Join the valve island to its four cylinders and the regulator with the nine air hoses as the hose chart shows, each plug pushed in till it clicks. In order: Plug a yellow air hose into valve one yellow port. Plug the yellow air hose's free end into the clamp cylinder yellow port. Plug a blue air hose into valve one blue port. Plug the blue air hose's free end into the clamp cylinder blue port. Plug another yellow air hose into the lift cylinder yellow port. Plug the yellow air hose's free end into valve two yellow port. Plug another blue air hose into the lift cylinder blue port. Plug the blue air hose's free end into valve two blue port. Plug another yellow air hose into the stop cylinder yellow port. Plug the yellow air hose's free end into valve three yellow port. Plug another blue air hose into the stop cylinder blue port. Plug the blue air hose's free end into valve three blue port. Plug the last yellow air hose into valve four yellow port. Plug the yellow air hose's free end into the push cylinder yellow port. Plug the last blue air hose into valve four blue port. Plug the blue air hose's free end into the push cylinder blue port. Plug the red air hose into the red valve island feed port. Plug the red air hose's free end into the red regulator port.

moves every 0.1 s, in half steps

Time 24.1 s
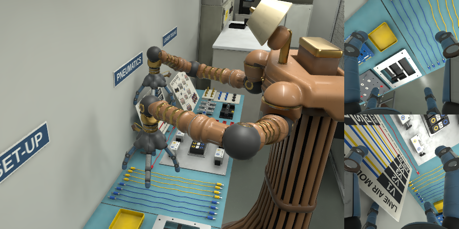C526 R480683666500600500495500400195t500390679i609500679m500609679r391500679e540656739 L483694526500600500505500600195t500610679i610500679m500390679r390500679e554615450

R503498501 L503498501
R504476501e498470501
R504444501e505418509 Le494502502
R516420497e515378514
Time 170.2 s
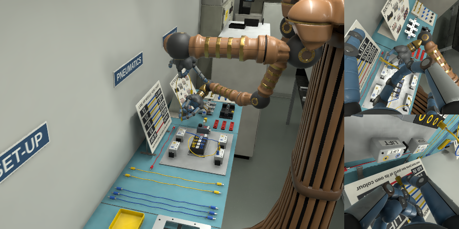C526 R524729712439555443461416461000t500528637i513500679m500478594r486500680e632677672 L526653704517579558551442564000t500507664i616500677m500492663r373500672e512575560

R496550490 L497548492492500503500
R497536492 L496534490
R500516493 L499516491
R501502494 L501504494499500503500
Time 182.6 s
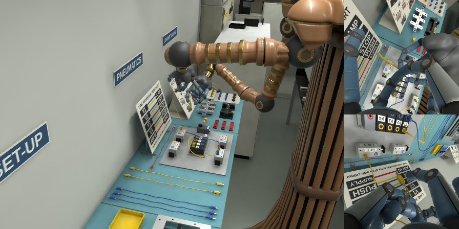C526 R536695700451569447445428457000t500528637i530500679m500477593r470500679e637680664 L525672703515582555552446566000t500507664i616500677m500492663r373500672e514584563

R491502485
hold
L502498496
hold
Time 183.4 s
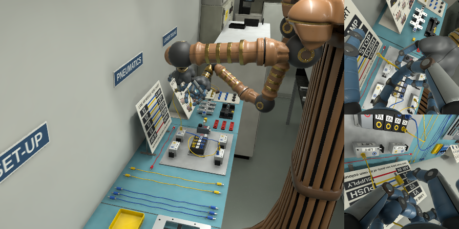C526 R534696699451569447445428457000t500528637i530500679m500477592r470500679e637680664 L526672702515582555552446566000t500507664i616500677m500492663r373500672e514584563

Ri492500500r508500500
hold
Ri492500500r508500500
Ri492500500r508500500
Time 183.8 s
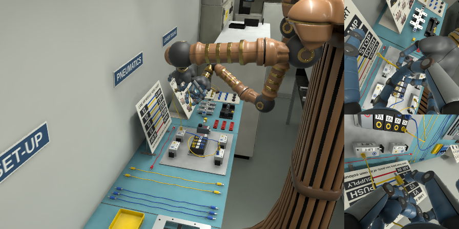C526 R534696699451569447445428457000t500528637i523500679m500477593r478500679e637680664 L525672702515582555552446566000t500507664i616500677m500492663r373500672e514584563

Ri492500500r508500500
Ri490500498r510500498
Ri488500496r512500496
Ri487500494r513499494
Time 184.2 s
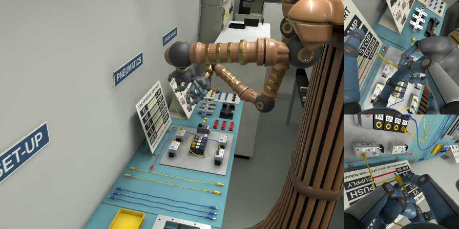C526 R534696699451569447445428457000t500528637i515500679m500477592r486501679e637680664 L526672702515582555552446566000t500507664i616500677m500492663r373500672e514584563

Ri486500493r514499493
hold
hold
Ri484500491r517500491
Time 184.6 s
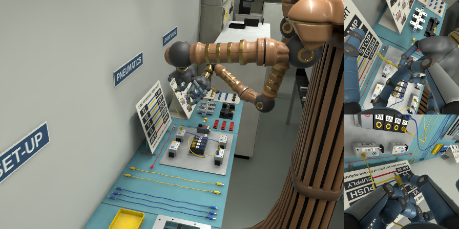C526 R534696699451569447445428457000t500528637i514500679m500477593r486500680e637680664 L526672702515582555552446566000t500507664i616500677m500492663r373500672e514584563

Ri482500490r518500490
hold
hold
hold
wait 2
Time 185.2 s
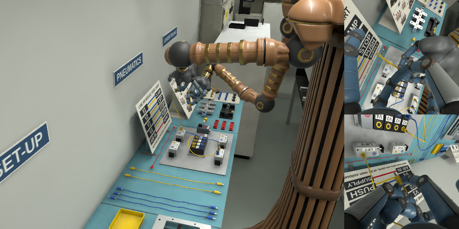C526 R534696699451569447445428457000t500528637i514500679m500477592r487500680e637680664 L526672702515582555552446566000t500507664i616500677m500492663r373500672e514584563

hold
hold
R509498476501500502500 L506498472494496499500
R517498452501500506500 L511500449487492498500
R523498431501500509500 L515502429484492501500
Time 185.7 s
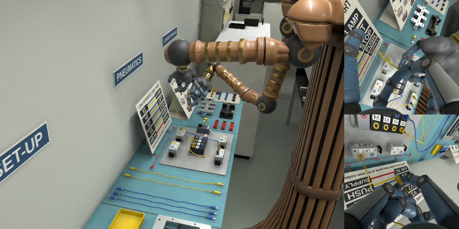C526 R536696694450569447446428457000t500528637i514499679m500477593r487500680e641681660 L526673697514584552550449570000t500507664i616500677m500492663r373500672e513581561

R525500423499500510500 L518502418481492500500
R527504415499500510500 L520508410477490500500
R529514414500500512500 L516518408476488499500
R524542429499498510500 L514548423478490499500
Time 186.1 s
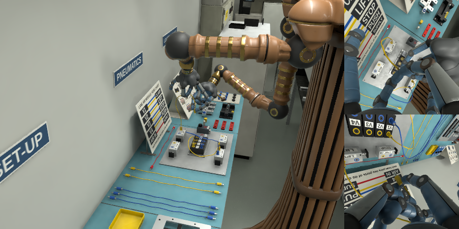C526 R541697677445565448452424457000t500528637i514499679m500477592r487500680e654682646 L529675678510591540544460580000t500507664i616500677m500492663r373500672e510572554

R515572448500498507500 L508576445486494500500
R505592474 L504594472492498498500
R499598491 L500600488
R500594496 L500596496
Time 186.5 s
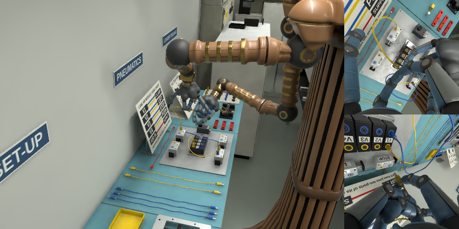C526 R542716670443563447455422456000t500528637i514499679m500477593r487500680e661681639 L530694671510594533541466584000t500507664i616500677m500492663r373500672e511582555

R501584497500502500500 L501586497
R502572496 L502572496
R502560496 L504558495
R501546497 L501546494
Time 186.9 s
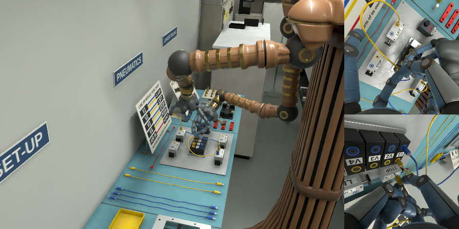C526 R542732669443562447455422457000t500528637i514499679m500477592r487500680e661681639 L530711671510594533541466584000t500507664i616500677m500492663r373500672e514593557

R501534497 L500536496
R501518497 L501518497
hold
hold
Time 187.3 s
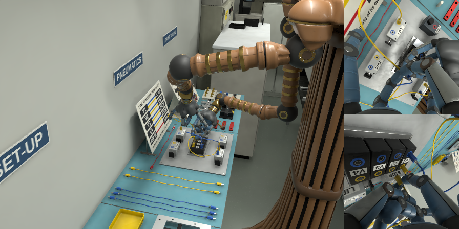C526 R542737669443563447454422457000t500528637i514499679m500477592r487500680e661681639 L530716670510594533541466584000t500507664i616500677m500492663r373500672e515596558

hold
R501502497500500496500 L502502496
R501506497500500493500 L501506497
R500508500500500496500 L502508499
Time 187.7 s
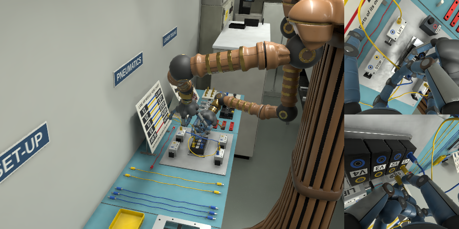C526 R542738669445564447452423457000t500528637i514499679m500477592r487500680e661681639 L530717670510594533541466584000t500507664i616500677m500492663r373500672e515597558

R502508499 L502508499
R502506499 L502506496
R502504496 L502504496
R502504496 L502504496
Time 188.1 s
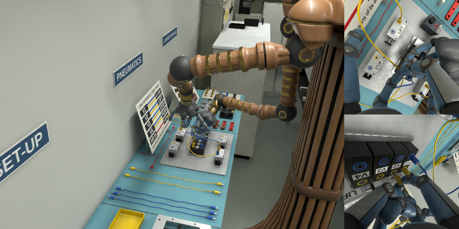C526 R542740669445564447452423458000t500528637i514499679m500477592r487500680e660681640 L530719670510594533541466584000t500507664i616500677m500492663r373500672e515598558

R502508496 L502506499
R502510499 L502510499
R502510499 L501510497
R502512499 L502510496
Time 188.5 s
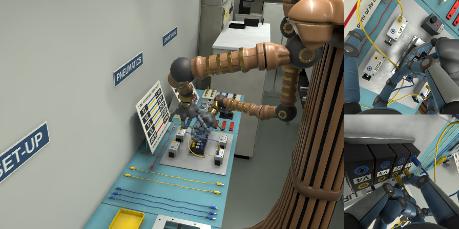C526 R542742669445564447452423457000t500528637i513501679m500477593r487502680e660681640 L530721670510594533541466584000t500507664i616500677m500492663r373500672e516599559

R503514498 L502508496
R503516498
R503516498
R502516499
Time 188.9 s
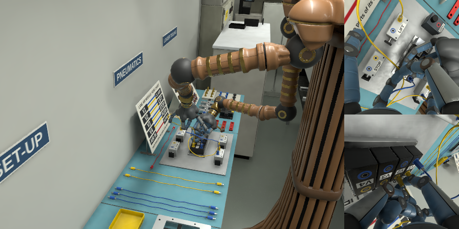C526 R542744670445564447452423458000t500528637i513504679m500477592r487505679e660681640 L530722670510594533541466584000t500507664i616500677m500492663r373500672e516600559

R501514497
R501510497
hold
hold
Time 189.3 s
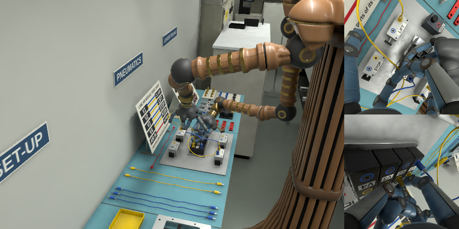C526 R542745670445564447452423458000t500528637i514505679m500477592r487506679e659681641 L530722670510594533541466584000t500507664i616500677m500492663r373500672e516600559

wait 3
L500500500
hold
L500500500
L500498500
hold
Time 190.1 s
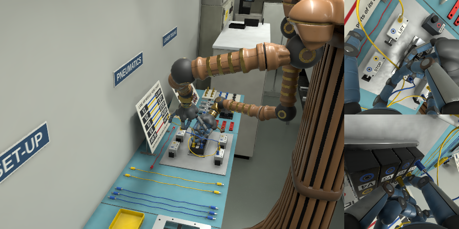C526 R542745670445564447452423458000t500528637i514505679m500477592r487506679e659681641 L529722671510594533541466584000t500507664i616500677m500492663r373500672e516600559

Ri505499500r495499500
Ri508500501r492500501
Ri508500501r492500501
Ri508500500r492500500
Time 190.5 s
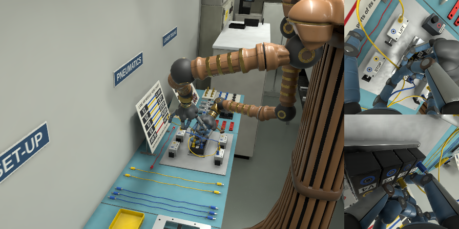C526 R542746670445564447452423458000t500528637i521505680m500477592r480506680e659681641 L529723671510594533541466584000t500507664i616500677m500492663r373500672e516600559

Ri508498500r492497500
Ri508496500r492496500
R502498496i506496500r494496500
hold
